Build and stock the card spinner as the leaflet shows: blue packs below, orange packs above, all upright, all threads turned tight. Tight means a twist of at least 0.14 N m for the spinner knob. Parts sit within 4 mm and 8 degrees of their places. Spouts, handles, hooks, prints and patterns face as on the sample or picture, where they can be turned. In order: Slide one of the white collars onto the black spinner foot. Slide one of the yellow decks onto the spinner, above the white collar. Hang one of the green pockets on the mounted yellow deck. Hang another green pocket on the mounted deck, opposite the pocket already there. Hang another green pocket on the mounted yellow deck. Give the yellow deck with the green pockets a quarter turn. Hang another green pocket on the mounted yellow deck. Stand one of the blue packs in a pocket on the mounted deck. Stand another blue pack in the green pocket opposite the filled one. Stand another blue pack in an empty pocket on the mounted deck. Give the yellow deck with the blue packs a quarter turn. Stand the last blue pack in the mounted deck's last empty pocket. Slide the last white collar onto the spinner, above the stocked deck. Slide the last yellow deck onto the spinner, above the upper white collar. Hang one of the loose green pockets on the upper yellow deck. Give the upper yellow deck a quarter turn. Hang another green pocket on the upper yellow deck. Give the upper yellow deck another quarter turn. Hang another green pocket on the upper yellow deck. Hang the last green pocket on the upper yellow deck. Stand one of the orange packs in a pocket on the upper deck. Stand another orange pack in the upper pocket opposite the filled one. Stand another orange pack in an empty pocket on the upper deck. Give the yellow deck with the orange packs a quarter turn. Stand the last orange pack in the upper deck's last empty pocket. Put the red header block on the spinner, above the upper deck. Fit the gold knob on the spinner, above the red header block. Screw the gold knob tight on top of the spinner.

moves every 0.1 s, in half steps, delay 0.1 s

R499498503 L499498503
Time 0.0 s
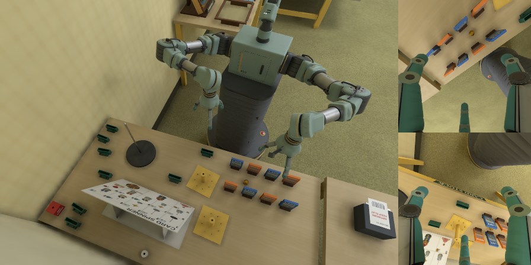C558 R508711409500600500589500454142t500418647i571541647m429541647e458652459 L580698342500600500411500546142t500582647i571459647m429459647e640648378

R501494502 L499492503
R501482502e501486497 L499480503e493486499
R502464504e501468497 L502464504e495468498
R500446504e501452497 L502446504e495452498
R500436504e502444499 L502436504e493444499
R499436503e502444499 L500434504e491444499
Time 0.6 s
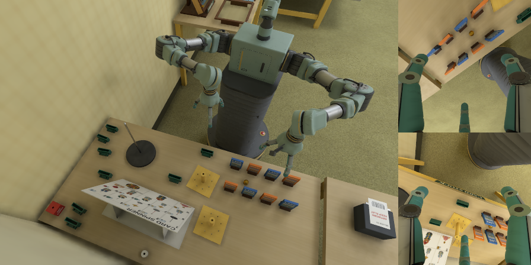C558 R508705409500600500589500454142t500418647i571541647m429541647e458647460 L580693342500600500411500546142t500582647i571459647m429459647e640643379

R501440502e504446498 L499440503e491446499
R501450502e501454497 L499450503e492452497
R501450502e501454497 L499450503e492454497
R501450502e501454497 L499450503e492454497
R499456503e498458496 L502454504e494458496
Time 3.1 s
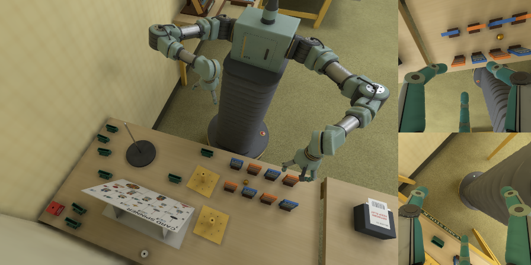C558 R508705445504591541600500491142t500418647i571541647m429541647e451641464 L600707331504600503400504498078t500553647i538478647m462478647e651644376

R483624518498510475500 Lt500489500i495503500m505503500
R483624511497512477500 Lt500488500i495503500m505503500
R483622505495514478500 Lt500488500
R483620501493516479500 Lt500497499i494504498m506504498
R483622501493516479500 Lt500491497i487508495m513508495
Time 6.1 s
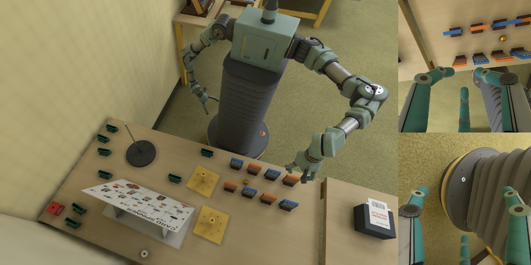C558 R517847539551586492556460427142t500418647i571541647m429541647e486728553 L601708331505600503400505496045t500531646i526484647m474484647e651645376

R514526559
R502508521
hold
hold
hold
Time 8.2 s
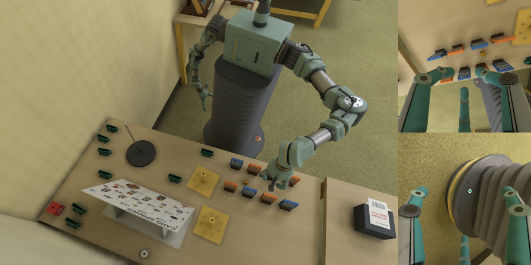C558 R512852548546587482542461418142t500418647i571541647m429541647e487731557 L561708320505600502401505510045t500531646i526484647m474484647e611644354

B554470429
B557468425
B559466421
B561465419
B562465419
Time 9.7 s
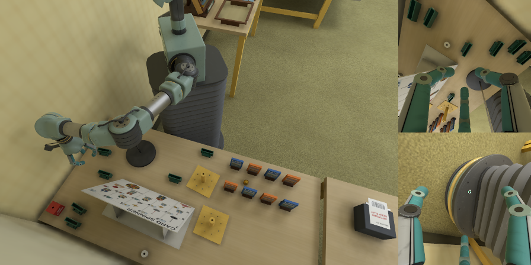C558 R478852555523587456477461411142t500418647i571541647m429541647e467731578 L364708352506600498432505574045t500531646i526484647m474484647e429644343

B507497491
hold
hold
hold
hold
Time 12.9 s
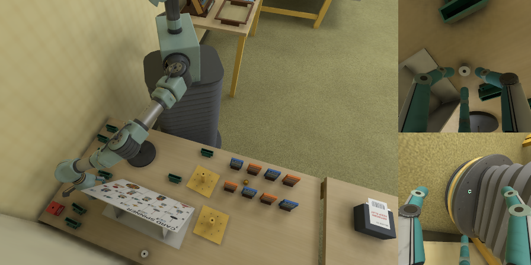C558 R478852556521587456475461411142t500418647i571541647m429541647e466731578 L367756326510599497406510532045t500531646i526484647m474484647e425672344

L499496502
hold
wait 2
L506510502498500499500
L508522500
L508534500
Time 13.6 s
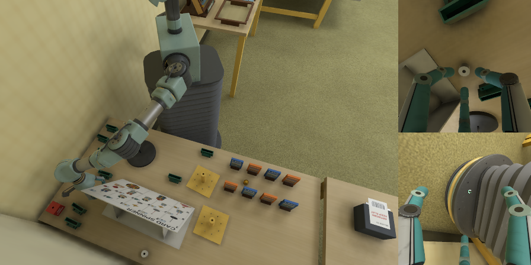C558 R478852556521587456475461411142t500418647i571541647m429541647e466731578 L367757326510599497406511532045t500531646i526484647m474484647e425673344

L504536499
L504532501
L504524501
hold
L502502501
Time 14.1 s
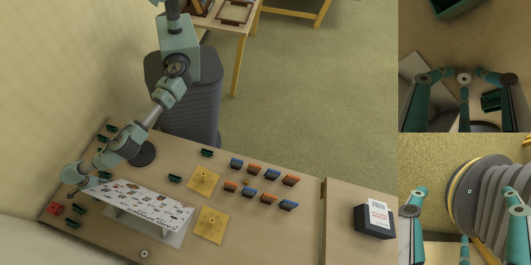C558 R478852556521587456475461411142t500418647i571541647m429541647e466731578 L368764326510599496406511532045t500531646i526484647m474484647e424677346

L502496501499500502500
hold
hold
hold
Lt500496500i497502500m503502500
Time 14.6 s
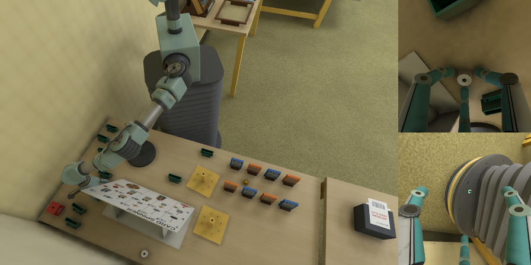C558 R478852556521587456475461411142t500418647i571541647m429541647e466731578 L368764326510599496406510532045t500531646i526484647m474484647e425677346

Lt500489500i490506500m510506500
Lt500489500i490506500m510506500
Lt500494500i495503500m505503500
Lt500496499i495503498m505503498
Lt500493497i491506495m509505495
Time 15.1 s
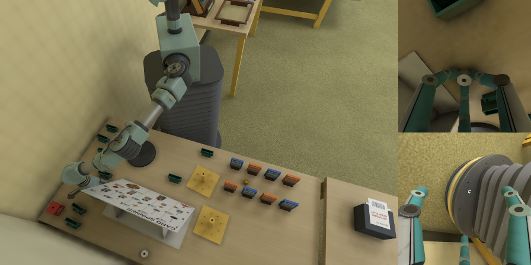C558 R478852556521587456475461411142t500418647i571541647m429541647e466731578 L368764326510599496406510532025t500520646i518489647m482490647e425677346

Lt500492496i489507494m511507494
Lm510506496
Lt500493497i490505496m509505496
hold
hold
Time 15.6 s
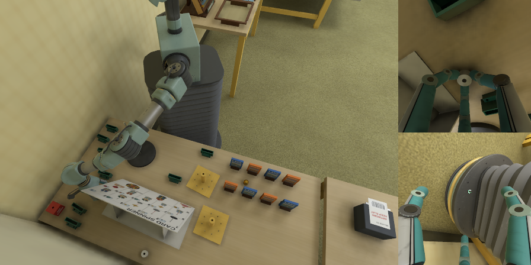C558 R478852556521587456475461411142t500418647i571541647m429541647e466731578 L368764326510599496406510532022t500519646i517490646m484491646e425677346

L501478502
L501454504
L503426511500502500500
L506408523500506500500
L508386538500510500500
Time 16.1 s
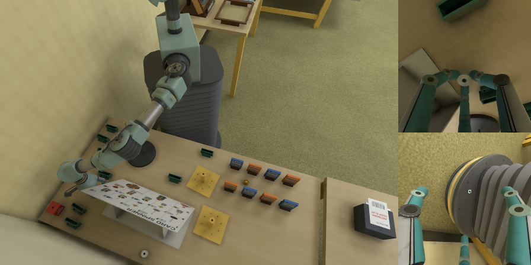C558 R478852556521587456475461411142t500418647i571541647m429541647e466731578 L368756327510599496406510533022t500519646i517490646m484491646e426673344

L507370548502514501500
L509362555502516501500
L510360557502520501500
L513362562502522501500
L517364563504526501500
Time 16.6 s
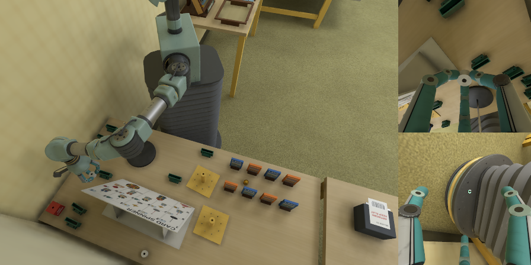C558 R478852556521587456475461411142t500418647i571541647m429541647e466731578 L370726338508600495411509545022t500519646i517490646m484491646e434656338

L519372564504530501500
L519380564504534501500
L518396559502534501500
L518412553502532501500
L516424546502530501500
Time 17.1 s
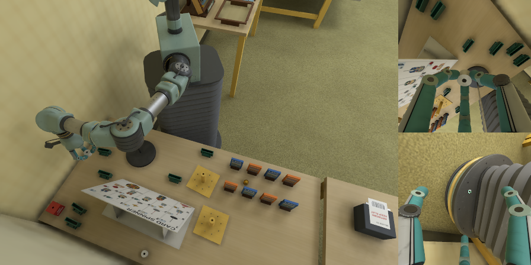C558 R478852556521587456475461411142t500418647i571541647m429541647e466731578 L373699352505600496424507565022t500519646i517490646m484491646e438642337

L515432542502526501500
L511454528502516501500
L506476514
hold
hold
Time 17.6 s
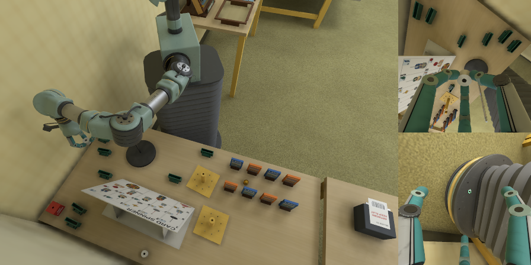C558 R478852556521587456475461411142t500418647i571541647m429541647e466731578 L376689359504600496435506575022t500519646i517490646m484491646e439636338

hold
hold
L502498501
hold
L502500501
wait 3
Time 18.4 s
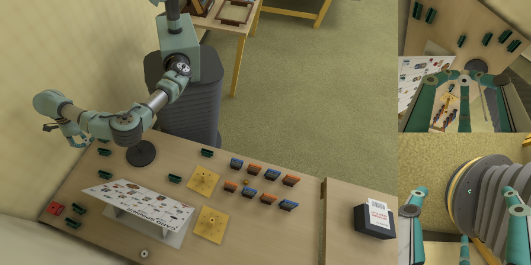C558 R478852556521587456475461411142t500418647i571541647m429541647e466731578 L375689358504600496434506575022t500519646i517490646m484491646e439636338

B499499501
Li490506495m509504496 B495493510
B487481525
B478467542
B471457554
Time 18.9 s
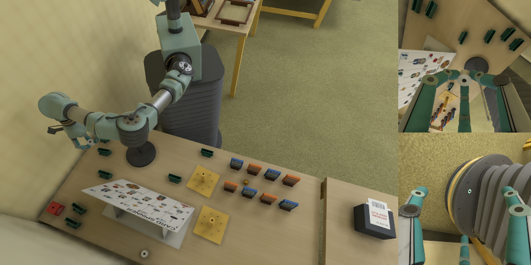C558 R476851560523587457479462410142t500418647i571541647m429541647e465731582 L382690358505600497431505572022t500519646i517491646m484491646e445636340

L507488515497502501500 B468453560
B469454558
B474461549
B482473534
B492488517
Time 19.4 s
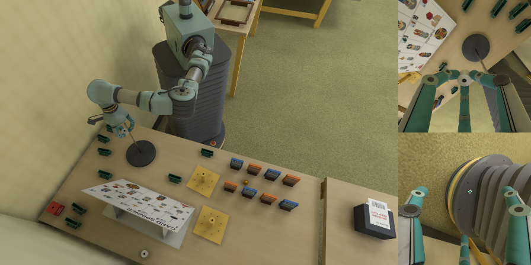C558 R468852587531587462497460408142t500418647i571541647m429541647e451731605 L418688372505600496418506557022t500519646i517491646m484491646e484636366

hold
hold
hold
hold
hold
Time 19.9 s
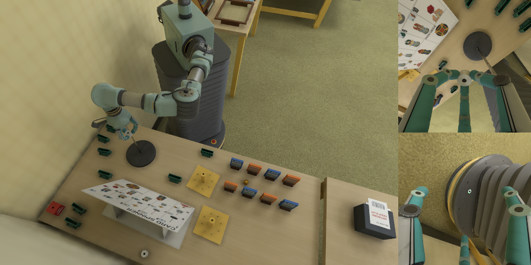C558 R468852586532587463498461408142t500418647i571541647m429541647e451731605 L418690369505600498418506557022t500519646i517491646m484491646e485636366

hold
hold
hold
hold
hold
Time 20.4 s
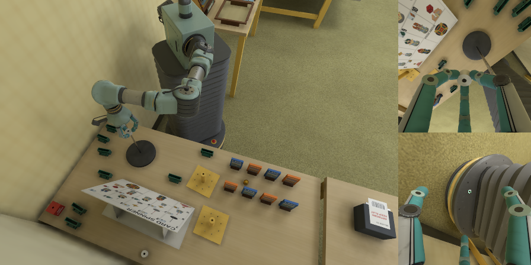C558 R468852586532587463498461408142t500418647i571541647m429541647e451731606 L418689370505600497418506557022t500519646i517491646m484491646e485636366

hold
L509476517501514503500
L513458533501528503500
L511448551501536503500
L503454560501536503500
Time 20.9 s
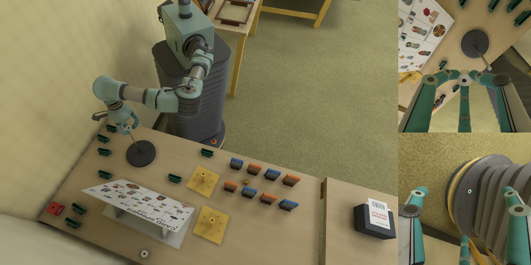C558 R468852586532587463498461408142t500418647i571541647m429541647e451731606 L420685373504600497424505565022t500519646i517491646m484491646e487634366

L495472562502526501500
L491490553
L494510534
L498518515
L502514504
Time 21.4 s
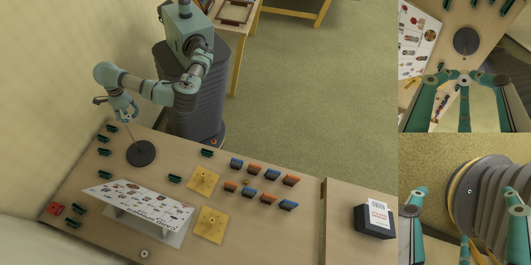C558 R468852587532587462498461408142t500418647i571541647m429541647e451731606 L418682384503600497435504576022t500519646i517491646m484491646e484631368

hold
hold
hold
hold
hold
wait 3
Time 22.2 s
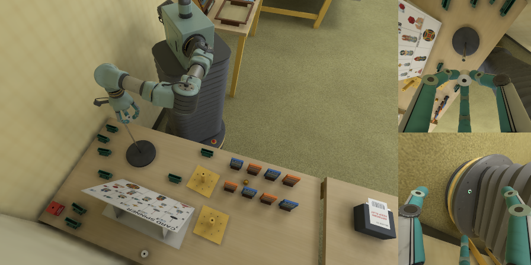C558 R468852586532587463498461408142t500418647i571541647m429541647e451731606 L419683384503600497434504575022t500519646i517491646m484491646e484632367

hold
L489498498497500501500
L477498496
L467500492496500500500
L467500492
L475500495497500501500
L486502496497500501500
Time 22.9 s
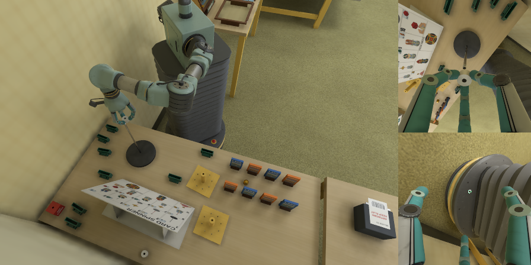C558 R468852586532587463498461408142t500418647i571541647m429541647e451731606 L413684383503600495434505575022t500519646i517491646m484491646e480631368

hold
L500502500
L502502501
L502504501
L502506501
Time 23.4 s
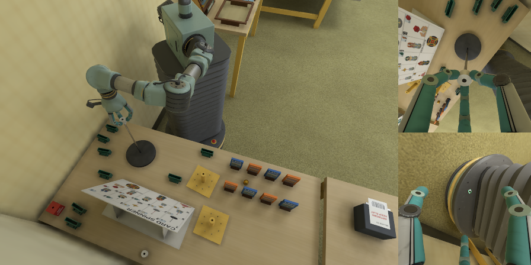C558 R468852587532587462498461408142t500418647i571541647m429541647e451731606 L411685382503600494434506575022t500519646i517491646m484491646e478631369

L502506501
L502506501
L502506501m508505497
hold
hold
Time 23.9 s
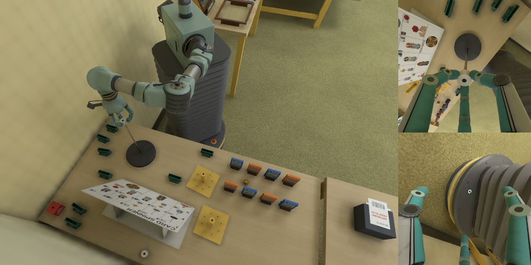C558 R468852586532587462498461408142t500418647i571541647m429541647e451731606 L411687382503600494434506575022t500519646i517491646m484491646e478633368

hold
L502512501498500499500
L502528501496500495500t500494498i492504496m507503497
L501540503488500488500m506503497
L498540503480500483500t500495498i493504497
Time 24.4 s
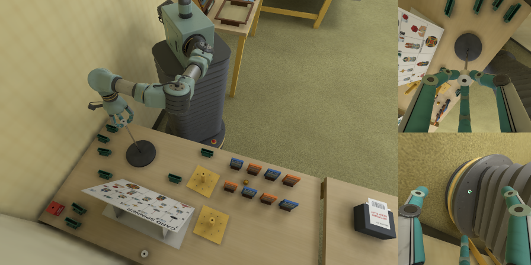C558 R468852586532587462498461408142t500418647i571541647m429541647e451731606 L411690382504600493435508575022t500519646i517491646m484491646e476634369

L498536503474500477500m505503498
L500534504472500476500m505502498
L500536504474500477500
L501540503476500478500i494504497
L502556501481498481500
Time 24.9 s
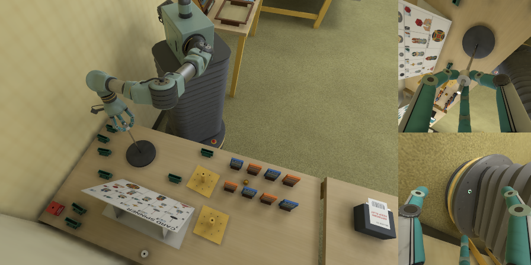C558 R468852587532587462498461408142t500418647i571541647m429541647e451731606 L411699383521594474438534571022t500518645i517490646m483490646e462632374

L500572500483498485500
L501584498487500487500t500497500
L501586498487500490500t500497499
L502586497491500492500i493505496
L502588497
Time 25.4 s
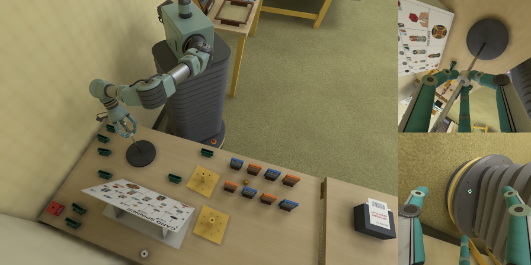C558 R468852587532587462498461408142t500418647i571541647m429541647e451731606 L411714383531588464442548566023t500519646i517489647m483490646e453639377

L502588497
L504588498
L504586498
L502586497
L502586497
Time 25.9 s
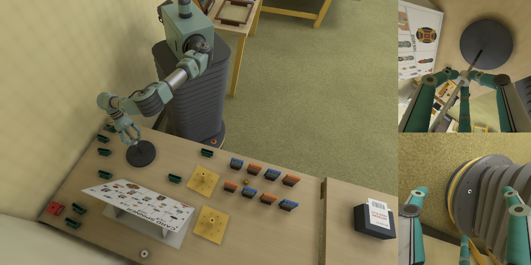C558 R468852587532587462498461408142t500418647i571541647m429541647e451731606 L411733383533586462443550565023t500519645i517489646m483490647e449652378

L502586497e490568508
L502580497e492564509
L502572497e498558508
L502560497t500497500m506502498
L503550499
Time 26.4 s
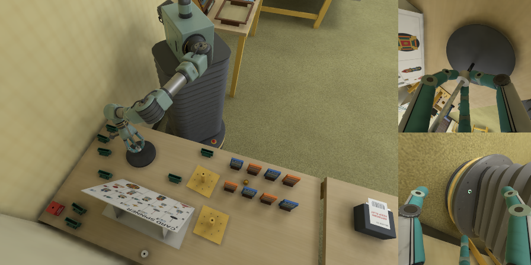C558 R468852587532587462498461408142t500418647i571541647m429541647e451731606 L411754382533586462443550565023t500519645i517489646m483490647e447668380

L503534499
L502522497
hold
L502504497
hold
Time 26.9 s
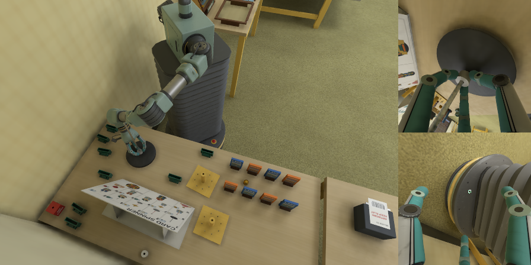C558 R468852587532587462498461408142t500418647i571541647m429541647e451731606 L411760383533587462443550565023t500517645i518488646m483489647e446671381

hold
L504498498t500499500i496504499m503502499
L504496498t500501500i500501500m500501500
L504494498t500502500i501499500m499499500
L501492498t500503500i502499500m498498500
L501492498t500504500i503498499m497498499
L501490498t500505501i504498500m495497500
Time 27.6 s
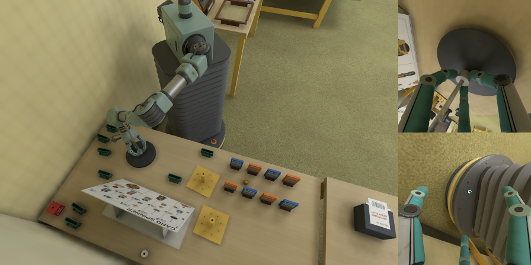C558 R468852587532587462498461408142t500418647i571541647m429541647e451731606 L411759382533586462443550565029t500521645i520487647m481487647e446671381

Lt500505501i503499500m495499500
Lt500504501i502500500
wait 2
Lt500501500
L502496501t500504500i503499500m498499500
L495480509t500505500
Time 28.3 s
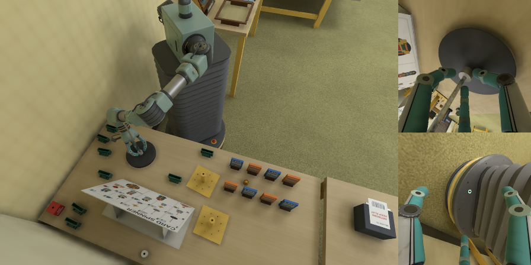C558 R468852587532587462498461408142t500418647i571541647m429541647e451731606 L411758382533586462443550565039t500527646i524486647m476486647e446670381

L488460516m498499500
L478434529t500501500
L474416543
L482412566501498503500
L495420590501496503500
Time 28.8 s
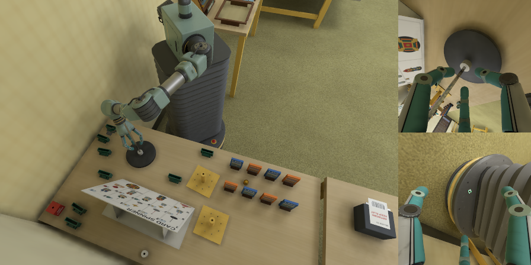C558 R468852587532587462498461408142t500418647i571541647m429541647e451731606 L406744390532587462443550565044t500530646i526485647m474485647e442661383

L520442615501494503500
L539464633501494505500
L558482637501492505500
L566494631503490507500e478532522
L580502597502488508500e497544505
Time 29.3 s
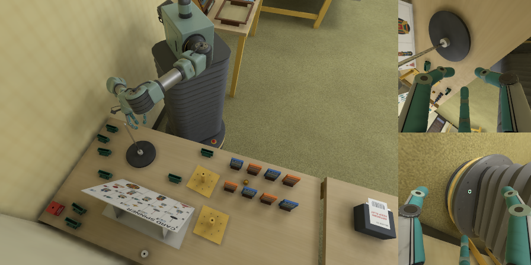C558 R468852587532587462498461408142t500418647i571541647m429541647e451731606 L414736419530588464437547562044t500530646i526485647m474485647e436659388

L591510554503486511500e521542485
L601514491504484512500e567530447
L607520438504482512500e609520419
L604520397504484512500e645506405
L596520378503484511500e666498410
